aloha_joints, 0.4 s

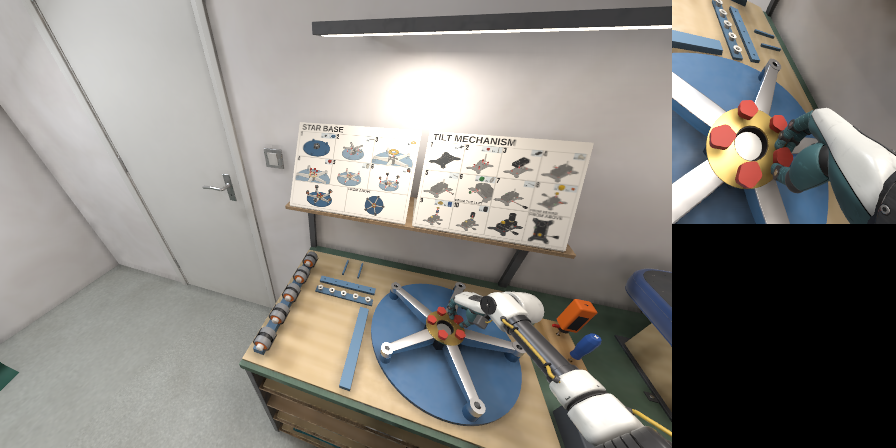R joints -1 49 83 63 -49 -23, 426 -512 113, 1 1 -100, 98 19 1, 19, tips 15 30 124, 24 63 125, 6 66 124, -10 43 56, -22 42 51. Torso joints 437. Base. Head -13 35. Camera 77 -25 817, 80 -18 -58, -22 -98 0
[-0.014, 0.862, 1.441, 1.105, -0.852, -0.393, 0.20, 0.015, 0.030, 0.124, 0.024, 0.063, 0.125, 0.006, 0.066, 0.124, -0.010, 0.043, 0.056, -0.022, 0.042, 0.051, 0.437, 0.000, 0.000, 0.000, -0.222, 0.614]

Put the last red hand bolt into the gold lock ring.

[-0.059, 0.815, 1.507, 0.822, -0.819, 0.003, 0.04, 0.017, 0.046, 0.119, 0.022, 0.056, 0.123, 0.006, 0.057, 0.121, -0.010, 0.042, 0.056, -0.021, 0.042, 0.051, 0.437, 0.000, 0.000, 0.000, -0.222, 0.614]
